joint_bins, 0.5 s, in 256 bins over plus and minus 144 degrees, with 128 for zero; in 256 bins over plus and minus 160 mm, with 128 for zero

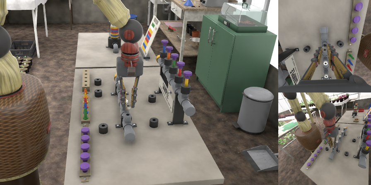R joints 10 9 31 100 1 41 -106, 534 -85 137, -1 1 -100, -100 -10 1, 20. Torso joints 249. Camera 505 -1079 697, 6 89 -46, 100 -5 4

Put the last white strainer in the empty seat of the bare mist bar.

128 129 129 128 127 127 128 32 128
